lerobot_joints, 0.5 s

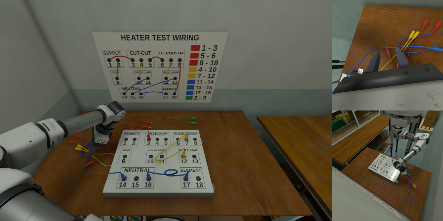R joints -75 107 107 107 103 103 -143, 619 339 99, -27 61 -75, 91 41 0, 44. Torso joints 672. Base. Head 0 39. Camera 256 0 614, 78 0 -63, 0 -100 0
{"j1.pos": -75.2, "j2.pos": 106.7, "j3.pos": 107.0, "j4.pos": 106.9, "j5.pos": 103.4, "j6.pos": 102.7, "j7.pos": -142.9, "grip.pos": 40, "t1.pos": 671.8, "forward.pos": 0.0, "left.pos": 0.0, "turn_left.pos": 0.0, "pan.pos": 0.1, "tilt.pos": 39.2}

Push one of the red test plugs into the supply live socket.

{"j1.pos": -67.7, "j2.pos": 104.9, "j3.pos": 115.3, "j4.pos": 100.1, "j5.pos": 101.0, "j6.pos": 104.9, "j7.pos": -151.9, "grip.pos": 40, "t1.pos": 670.5, "forward.pos": 0.0, "left.pos": 0.0, "turn_left.pos": 0.0, "pan.pos": 0.1, "tilt.pos": 39.2}
